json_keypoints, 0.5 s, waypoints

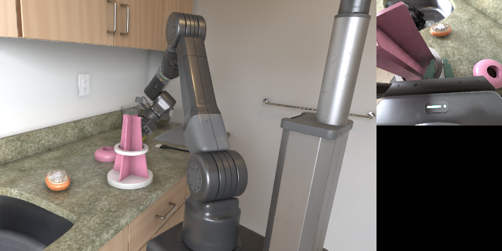R 549 -92 135, 15 76 -64, 98 -19 0, 19. Base. Camera -293 540 479, 62 -74 -25, -75 -66 8
{"arm": {"points": [531.4, -182.2, 211.3, 529.8, -87.8, 134.7, 568.4, -95.4, 134.5]}, "base": [0.0, 0.0, 0.000]}

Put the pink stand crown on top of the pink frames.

{"arm": {"points": [540.2, -237.8, 261.0, 531.9, -151.4, 174.7, 579.4, -160.2, 174.8]}, "base": [0.1, -0.1, 0.000]}
